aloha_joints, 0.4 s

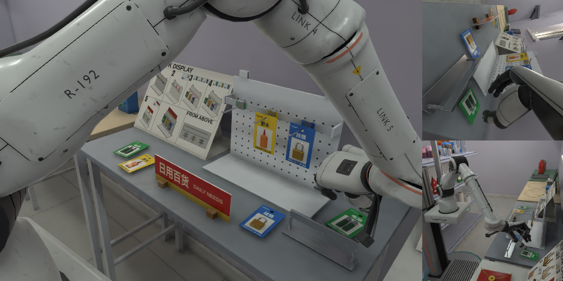R joints 38 46 92 -86 -65 15, 709 -254 88, 67 -11 -74, 23 97 6, 51, tips 21 30 177, 33 103 178, 9 102 178, -14 57 94, -30 55 85. Torso joints 561. Base. Camera -4 -363 542, 73 53 -43, 59 -81 1
[0.660, 0.801, 1.612, -1.500, -1.138, 0.255, 0.37, 0.021, 0.030, 0.177, 0.033, 0.103, 0.178, 0.009, 0.102, 0.178, -0.014, 0.057, 0.094, -0.030, 0.055, 0.085, 0.561, 0.000, 0.000, 0.000]

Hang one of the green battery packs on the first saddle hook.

[0.613, 0.884, 1.357, -1.823, -1.197, 0.832, 0.38, 0.021, 0.030, 0.177, 0.033, 0.103, 0.178, 0.009, 0.102, 0.178, -0.014, 0.058, 0.093, -0.030, 0.055, 0.085, 0.561, 0.000, 0.000, 0.000]
